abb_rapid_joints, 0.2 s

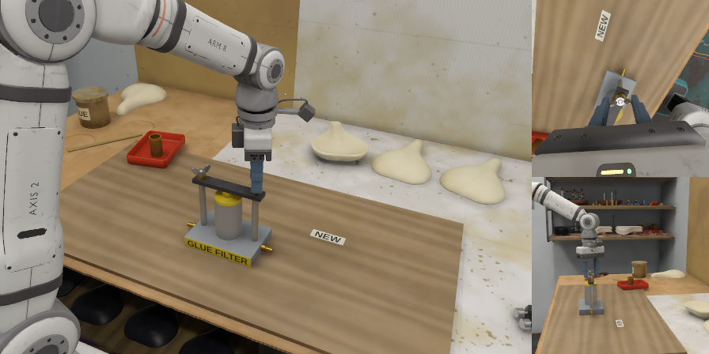R joints 18 11 108 0 61 -133, 492 -140 187, 0 -1 -100, -90 -44 0, 39. Torso joints 348. Base. Camera -181 -424 657, 79 31 -54, 38 -92 3
MoveAbsJ [17.8,10.6,107.9,-0.3,61.4,-133.5], vmax, fine, tool0;
g_MoveTo 39.0;
Set_torso [348.0];
Set_base [0.0,0.0,0.0];

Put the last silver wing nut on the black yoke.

MoveAbsJ [17.9,10.6,108.0,-0.3,61.2,-133.6], vmax, fine, tool0;
g_MoveTo 51.0;
Set_base [0.1,0.0,0.0];
